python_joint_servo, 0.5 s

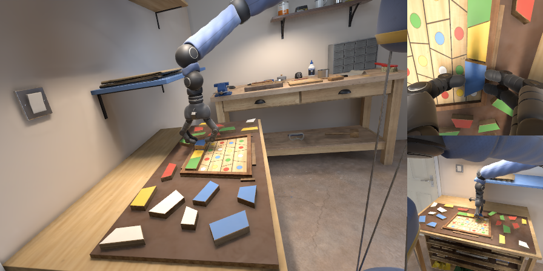R joints 78 60 -105 102 -65 -14 148, 683 -453 61, 6 -2 -100, 95 -31 6, 35, tips 0 -30 159, 15 27 160, -15 27 161. Torso joints 903. Base. Camera 718 419 388, -6 -94 -32, -98 11 -16
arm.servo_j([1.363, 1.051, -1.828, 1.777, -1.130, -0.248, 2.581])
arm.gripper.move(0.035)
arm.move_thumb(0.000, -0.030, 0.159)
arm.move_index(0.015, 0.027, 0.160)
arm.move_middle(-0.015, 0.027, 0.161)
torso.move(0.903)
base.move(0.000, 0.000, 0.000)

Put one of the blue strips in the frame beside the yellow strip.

arm.servo_j([1.343, 1.041, -1.829, 1.761, -1.111, -0.256, 2.573])
arm.gripper.move(0.020)
arm.move_thumb(0.000, -0.023, 0.156)
arm.move_index(0.015, 0.021, 0.158)
arm.move_middle(-0.015, 0.021, 0.158)
